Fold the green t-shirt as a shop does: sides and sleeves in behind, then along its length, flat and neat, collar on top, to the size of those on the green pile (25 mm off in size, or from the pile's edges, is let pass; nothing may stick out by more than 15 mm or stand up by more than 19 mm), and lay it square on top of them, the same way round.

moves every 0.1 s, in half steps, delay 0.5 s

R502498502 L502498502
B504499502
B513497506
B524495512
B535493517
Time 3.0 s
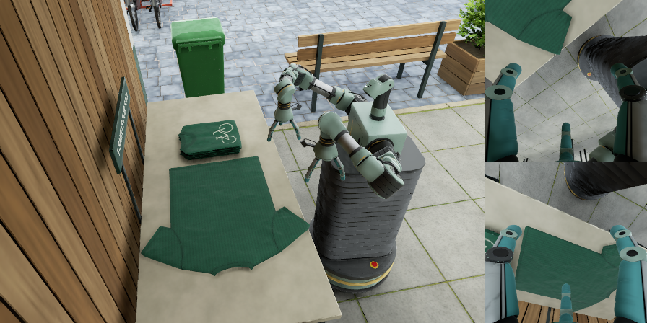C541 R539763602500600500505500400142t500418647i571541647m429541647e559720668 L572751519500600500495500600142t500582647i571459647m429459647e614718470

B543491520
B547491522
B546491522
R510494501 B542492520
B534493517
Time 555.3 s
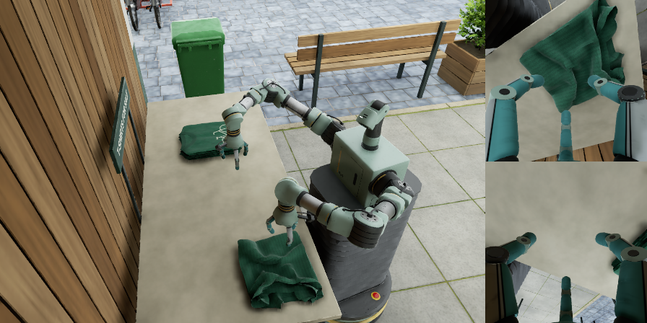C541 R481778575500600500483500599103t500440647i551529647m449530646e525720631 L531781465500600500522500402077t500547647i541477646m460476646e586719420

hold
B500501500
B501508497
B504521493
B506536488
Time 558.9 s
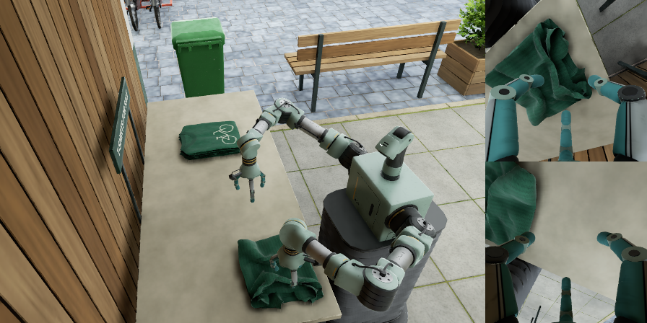C541 R499784526502599488489512599107t500438647i553531647m447531647e537725592 L531788427499600505514505401078t500547647i541476646m459477646e583725376

R533544425482496498500i501501500m499501500 L491528507t500501500i501499500
R532544429484496498500t500499500 L491528507506496503500
R530544433484498498500t500499500i501500500m499500500e479540473 L491526507506498503500
R529544439484498498500e481538474 L493524507506498503500
R528546445484498498500e484540480 L493524507506498501500m499499500
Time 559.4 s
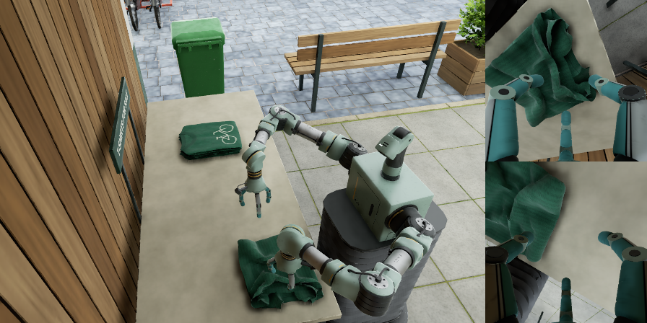C541 R505792510503597477486523596110t500437647i555532647m445532647e532731587 L529794429499600509516509402080t500548647i541476646m458476646e581730375

R526544451484498498500 L495520508506498501500
R525542455486498498500t500499500i501501500m499501500 L495520506506498501500
R521538460486498498500 L495516506
R518534466488498499500 L496514504504498500500
R515522477
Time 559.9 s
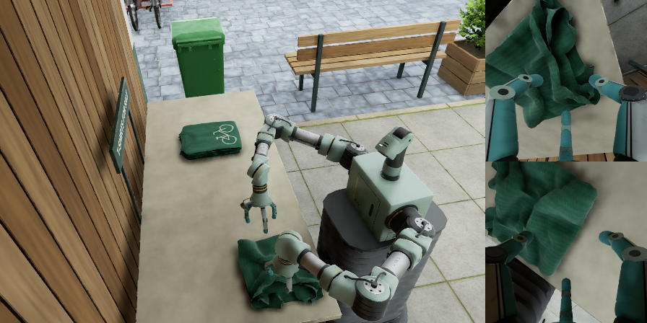C541 R511801495505594467484533593113t500435647i556532647m444532647e527739582 L527800431498599513518513403081t500549646i542475646m458476646e580735375

R509512489
hold
hold
hold
R502500500 L497502506
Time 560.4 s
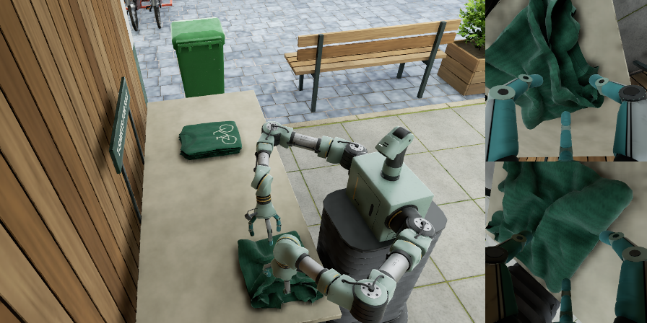C541 R515810486507591458483542589115t500435647i556533647m444533647e525746579 L526804432497599517519517403082t500549646i542475646m458475646e579739374

R502504500 L490506513
R502508500 L484510520
R502512500 L479512526
R502516498 L477514528
R502518498 L476518532
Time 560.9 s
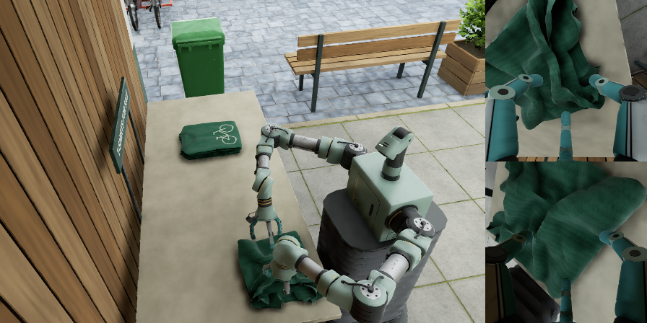C541 R516812484507590457483544588115t500434647i557533647m444533647e525748578 L525805432497598517520517404082t500549646i542475646m458475646e579740374

R502518498 L478520534
R502518498 L480522536
R502518498 L484524536
R502520498 L488526539
R502520498 L492526537
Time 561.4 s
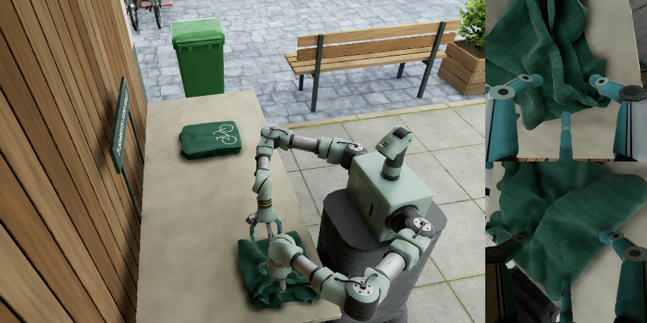C541 R516814484508590457483544588115t500434647i557533647m444533647e525749578 L522807436498598517520517404082t500549646i542475646m458475646e575741378

R502520498 L494526538
R502516498 L496526534
R504516498 L497524530
R504514498 L497522526
R504512498 L498518522
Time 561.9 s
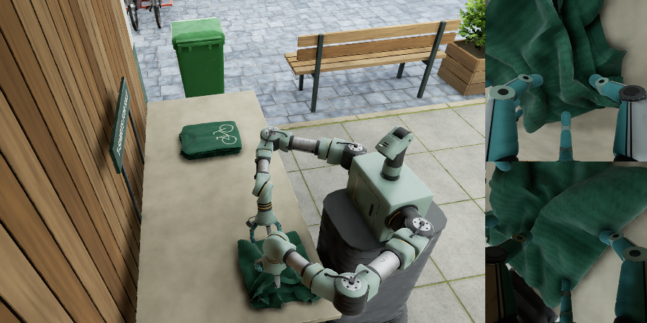C541 R516818484508590457483544588115t500434647i557533647m443533647e524752577 L518812443498598517520517404082t500549646i542475646m458475646e570744383

L500512516
hold
hold
hold
hold
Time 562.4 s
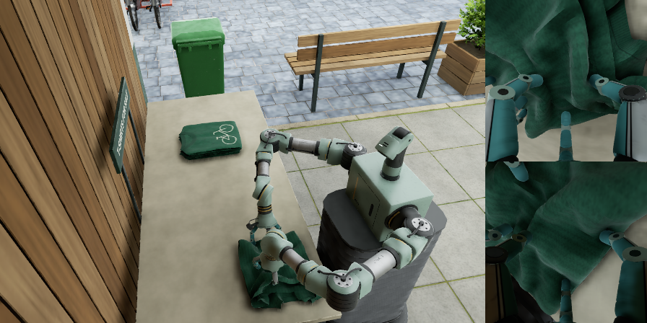C541 R516822484508590457483544588115t500434647i557533647m443533647e524754577 L516818449498598517520517404082t500549646i542475646m458475646e566748388

hold
L502504500
Ri500501499m499501500 L502510502
L502516502
L502518504
L502516502
L502512500
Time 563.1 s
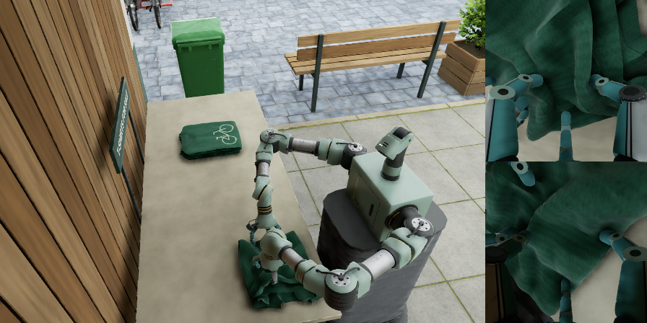C541 R516822484508590457483544588115t500434647i557533647m443532646e524754577 L516819451497598517520517404082t500549646i542475646m458475646e565749389

Rm500502501 L502508496
Ri500500501 L505504491
L508500483t500501500
L511500475
Rm500502500 L512498469
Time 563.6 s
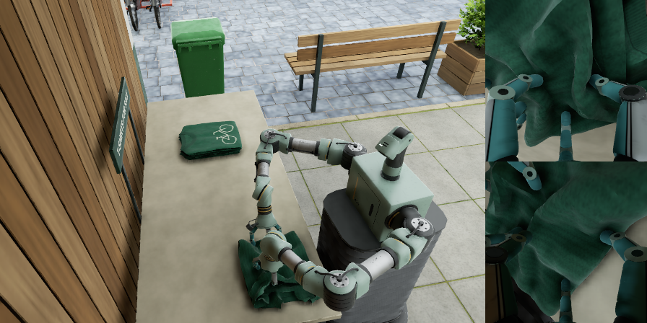C541 R516822484508590457483544588115t500434647i557533646m443532646e524754577 L516822451498598517520517404082t500549646i542475646m458475646e564751390

Ri499501500 L512498465
L512498467
L512498467
L512498469
L512498469
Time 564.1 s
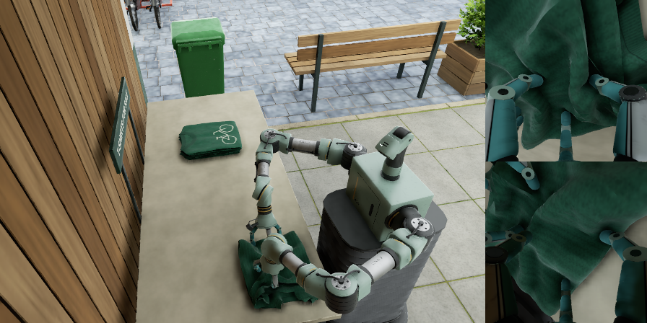C541 R516822484508590457483544588115t500434647i557533647m443532647e524754577 L517823449497598517520517404082t500549646i542475646m458475646e565752388

L512498469
L511498471
Ri500501500 L509498471i501502501
L509498471
Rm500503499 L509498471i500504500
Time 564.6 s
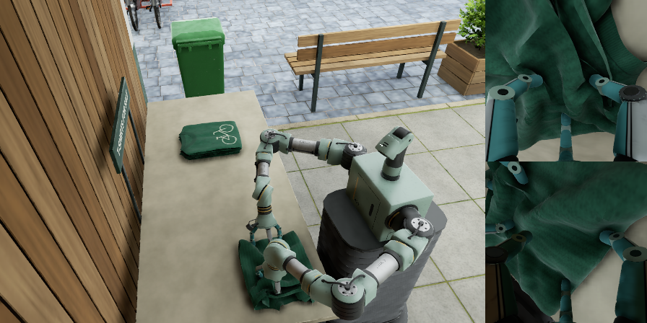C541 R516822484508590457483544588115t500434647i557533647m443533647e524754576 L519823442497598517520517404082t500549646i542475646m458475646e569751383

L511498471i499506500
L511496473t500497500i498505500m504503500
Rm499504500 L511496477t500493499i493505499m508506499e511490489
L508496481t500492499i492503499m510506499e511492489
R502504502m499504500 L508496483m507504499
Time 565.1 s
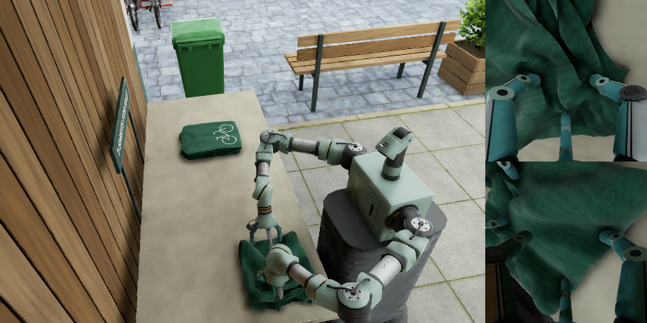C541 R516822483508590457483544588115t500434647i556533647m443531647e524754576 L521823437497598517520518404085t500549646i544471647m457475646e572751379

Ri501501500 L508496485t500495500m504502500
Rm499504500 L508494487t500507501i506497501m491495501
L508488487
Rm499505500 L506480487
L506472487
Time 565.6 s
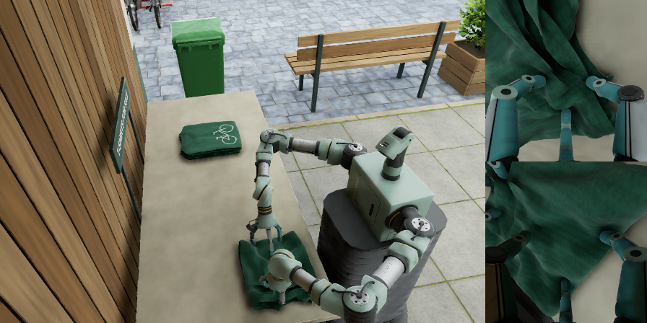C541 R516822483508590457483544588115t500434647i557533647m443532646e524754577 L522823432497598517520518404068t500543646i538478646m465480646e575750376

L506464487
Ri501500500 L507458491498500500500
L509454495496500500500
L508452501494500499500
L508452503492500499500
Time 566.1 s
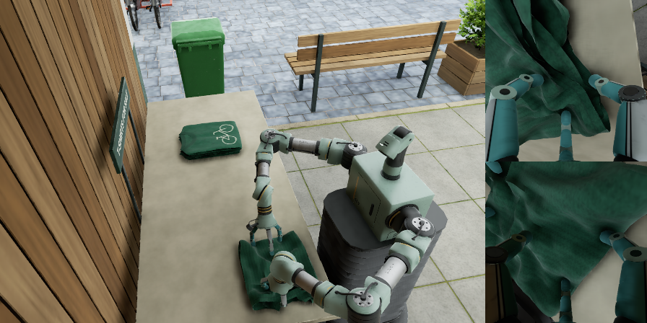C541 R516822483508590457483544588115t500434647i557533647m443532646e524754576 L523821429497598517520517404081t500548647i542476647m458476646e577749374

Ri500501500m499506500 L509452505492500499500
L511454505492500499500
L511460505
L509466507494500499500
L506476505
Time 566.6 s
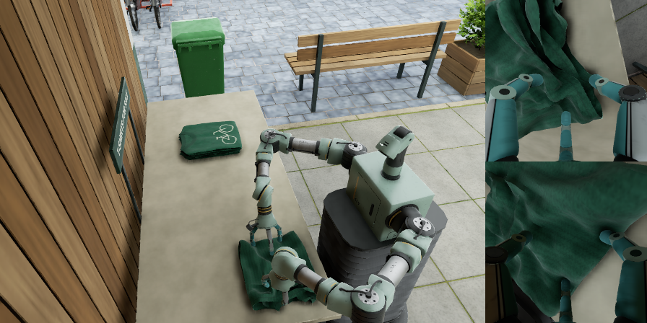C541 R516822483508590457484544588115t500434647i557533647m443532646e524754576 L524813427498599515520516403082t500549647i543476647m458475646e579744373

hold
hold
hold
hold
hold
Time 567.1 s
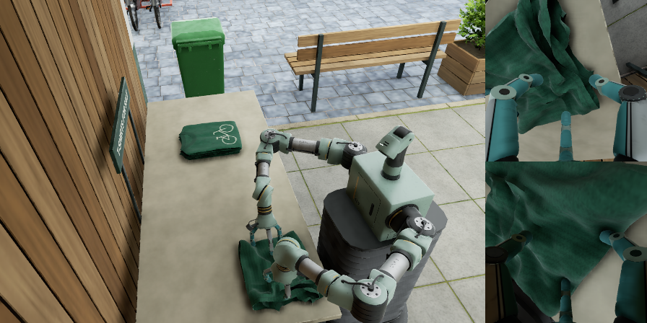C541 R516822483508590457484544588115t500434647i557533647m443532647e524754576 L526806428498599511520511403082t500549647i543476647m457475646e579738374

Rm500506500 L502498502
L502498504
hold
hold
Rm499507499
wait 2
L511498513502500500500
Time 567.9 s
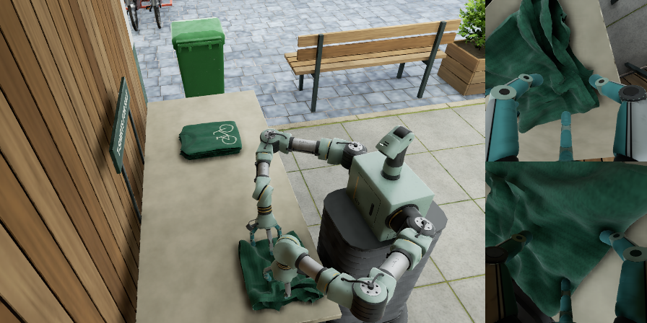C541 R516822483508590457484544588115t500434647i557533647m443532647e524754576 L526805428498599510520510403082t500549647i543476647m457475646e579737375

L519500524
L530502538504500500500
L537506546506500501500
L540512553508500501500
L542518553508500501500
L540522553508500501500
L537528550506500501500
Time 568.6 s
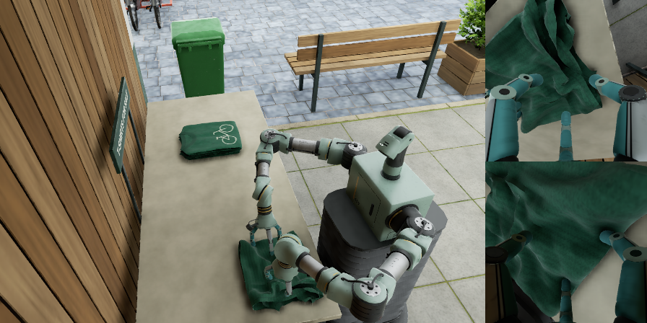C541 R516822483508590457484544588116t500434647i557533647m443533647e524754576 L528805430498599511520511403082t500549647i543476647m457475646e579737375

L531536546
Rm500506499 L528542539
L521544531502500500500e487528509
L517542524
Rm500505500 L510534515
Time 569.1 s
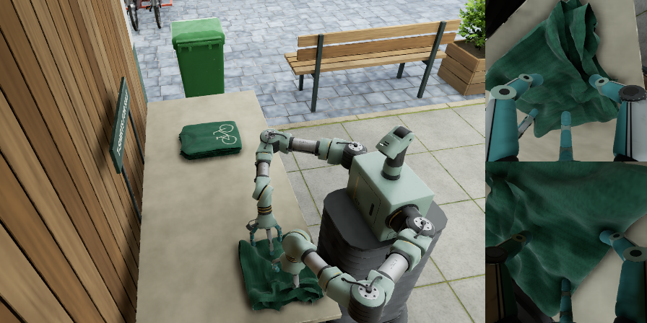C541 R516822483508590457484544588116t500434647i557533647m443533647e524754576 L535808440497599515520516403082t500549647i543476647m457475646e578741375

L507526511
L504522504
L504520502
L502520502
L502516500
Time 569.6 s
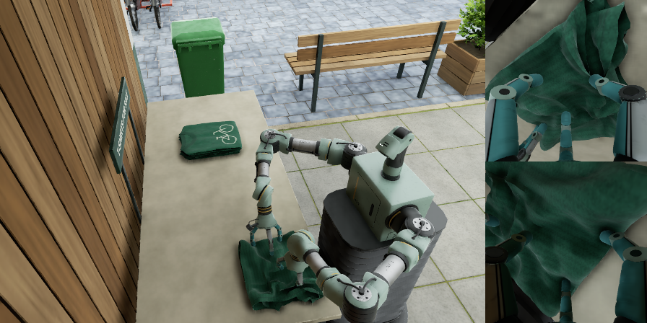C541 R516822483508590457484544588116t500434647i557533647m443533646e524754576 L540817447497599517520517403082t500549647i543476647m457475646e575746377

L502512498
L505506494
L506504487
L508502479t500501500
Rm499505501 L509500473
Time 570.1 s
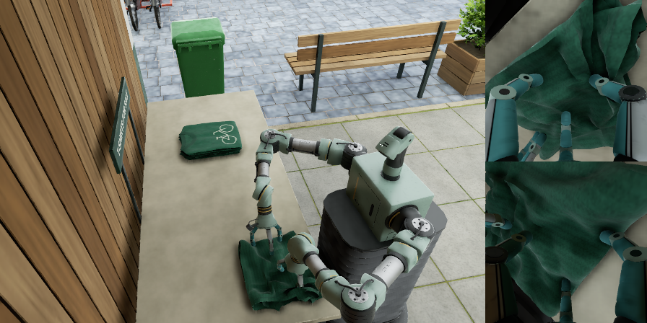C541 R516822483508590457484544588115t500434647i557533647m443533646e524754576 L540821448497599517520517404082t500549647i543476647m457475646e574749377

L509498471
L510498469
L509498471
L509498471
Rm500505499 L509498473
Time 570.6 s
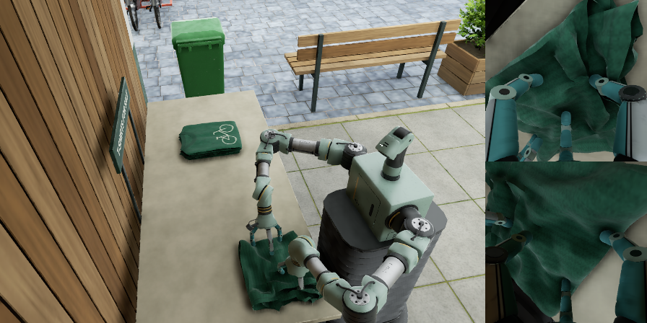C541 R516822483508590457484544588115t500434647i557533647m443533646e524754576 L541823446497599517520517403082t500549647i543476647m457475646e575751376

L509498473
L507498473t500501500
L507498475
L507498475
L507498477
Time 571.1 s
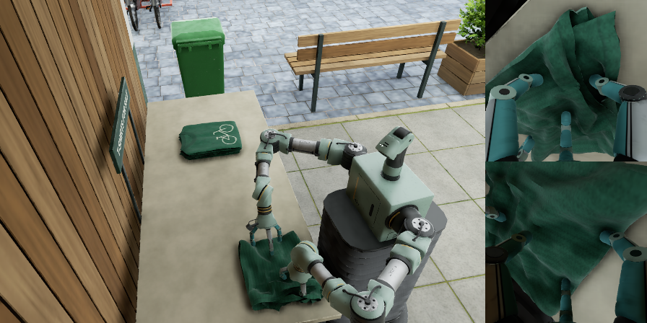C541 R516822483508590457484544588115t500434647i557533647m443533647e524754576 L542823440497599517520517404082t500549647i543476647m457475646e580751372

L506496479
L506496481
L506496483
L506496485
Rm499505499 L504494486
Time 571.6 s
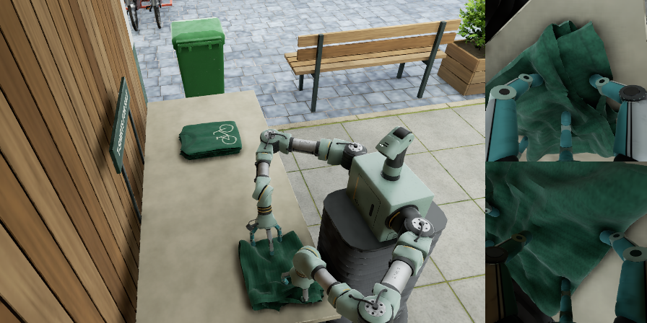C541 R516822483508590457484544588115t500434647i557533647m443533647e524754576 L543823434497598517520517404082t500549646i543476647m457475646e584750369

L504484486
L503474488e511482493
L503462490e508474497
Rm500505500 L501454492
L497450494496500500500
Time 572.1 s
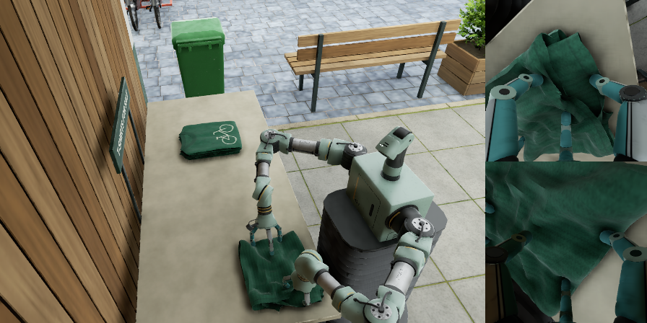C541 R516822483508590457484544588115t500434647i557533647m443533647e524754576 L544823431497598517520517404082t500550646i543476647m457475646e588750366

L490446497494500499500
L482446502492500499500
L473446505492500499500
L463448508492500499500
L454450511492500499500
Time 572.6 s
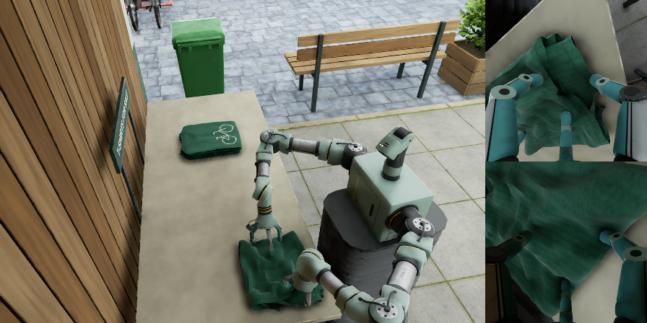C541 R516822483508590457484544588116t500434647i557533647m443533646e524754576 L545817428497599517520517403082t500550646i543476647m457475646e590747365

L450454514492500499500
L450460516492500499500
L452466517492500499500
L456474515494500499500
L470482513
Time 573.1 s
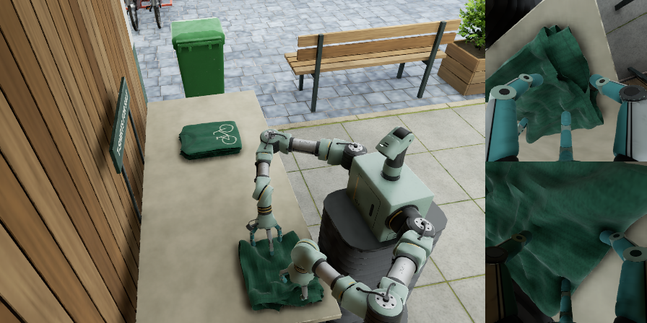C541 R516822483508590457484544588116t500434647i557533647m443533646e524754576 L540807428498599512520512403082t500550646i543476647m457475646e587740368

hold
L496494504
hold
hold
hold
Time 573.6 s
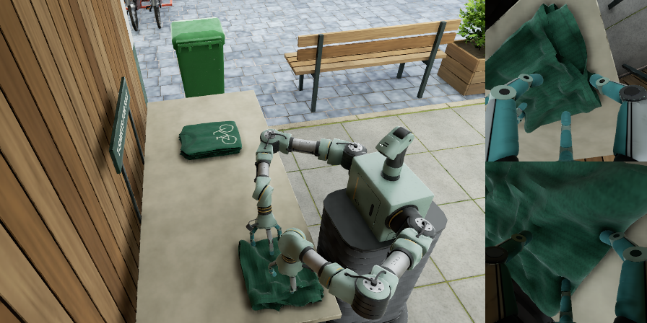C541 R516822483508590457484544588115t500434647i557533647m443533646e524754576 L530800431499600507520507402082t500550646i543476647m457475646e580734375

L511500505504500500500
Rm500505501 L523502511510500501500t500499500i499500500m501501500
L536506516518500504500
L544508519522500504500
Rm500505500 L550512522526500505500t500496500i495503499m505503500
L552518524528500505500t500498500i499501500m501501500
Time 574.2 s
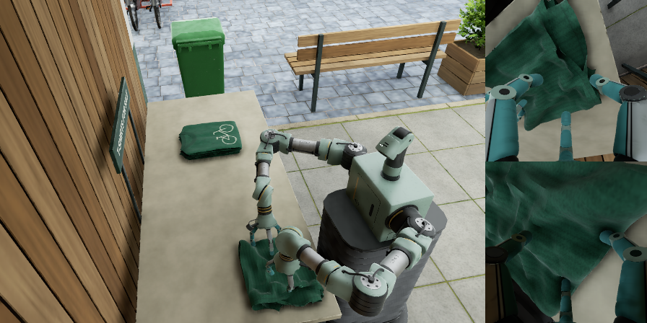C541 R516822483508590457484544588115t500434647i557533647m443533646e524754576 L529800431499600507520507402082t500550646i543476647m457475646e578733377

L551524526530500505500t500495499i494503499m506503499
Rm500505499 L551528528532500504500t500499500i501500500m499499500e545552461
L547530527528500503500
L543532527522500502500
L536534524t500501500i501499500
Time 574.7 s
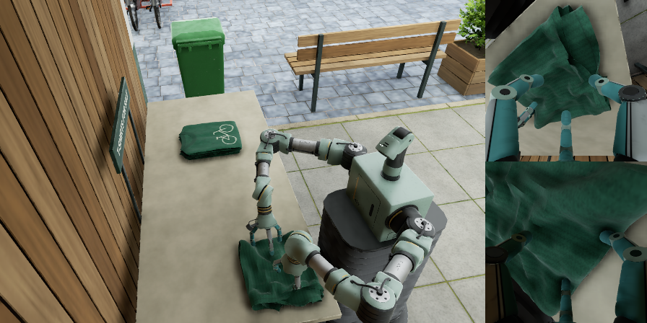C541 R516822483508590457484544588115t500434647i557533647m443533647e524754576 L536802435496598519520520404077t500547647i540477647m460477647e583738372

L532538524
L524536519
L520534516502500500500
Ri501500500 L513528512
L507522509
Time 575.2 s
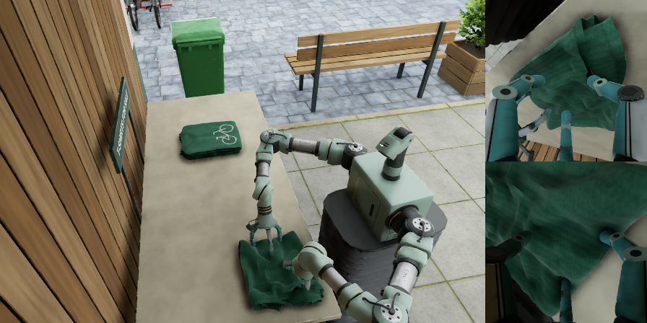C541 R516822483508590457484544588115t500434647i557533647m443533647e524754576 L545807440494593537519537409076t500546646i540477646m460477646e591747364

L503520506
L502520504
L502520502
Ri500501500 L502520502
L502516502
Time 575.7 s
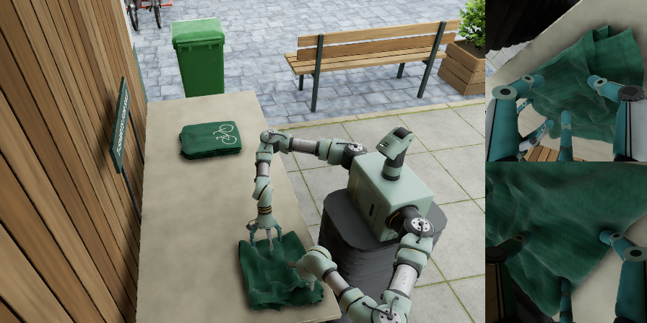C541 R516822483508590457484544588115t500434647i557533647m443533647e524754576 L549814444494592539519539410077t500546646i540477646m460477646e592753363

L502514502
L502508498
L503506492
L504502484
L504500478
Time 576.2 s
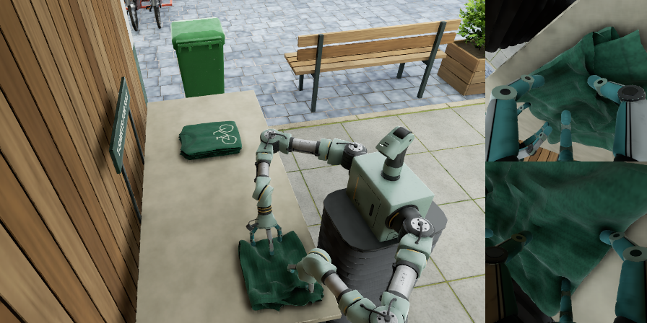C541 R516822483508590457484544589115t500434647i557533647m443533647e524754576 L549819444494592539519539410077t500546646i540477646m460477646e591755364

L505500474
L505498476t500501501
L505498476
L504498478t500502501
L504498482
